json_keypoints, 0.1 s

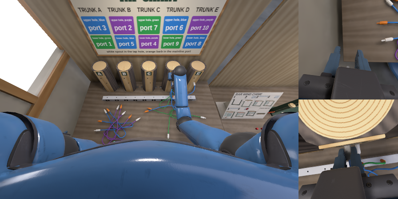R 640 -186 1077, 47 0 -88, 0 -100 0, 14. L 206 549 1092, 50 22 -84, -19 -92 -35, 35. Base. Head 0 62. Camera 96 0 1738, 47 0 -88, 0 -100 0
{"right": {"points": [583.6, -186.2, 1183.0, 639.5, -168.5, 1076.9, 639.6, -202.8, 1076.8]}, "left": {"points": [146.4, 522.4, 1192.7, 200.9, 523.2, 1082.3, 211.4, 574.1, 1101.8]}, "base": [0.0, 0.0, 0.000], "head": [0.000, 1.081]}

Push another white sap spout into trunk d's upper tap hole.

{"right": {"points": [581.5, -186.1, 1183.7, 637.4, -160.5, 1077.6, 637.5, -210.9, 1077.4]}, "left": {"points": [145.5, 522.4, 1192.7, 200.1, 523.2, 1082.3, 210.6, 574.1, 1101.8]}, "base": [-0.1, 0.0, 0.000]}
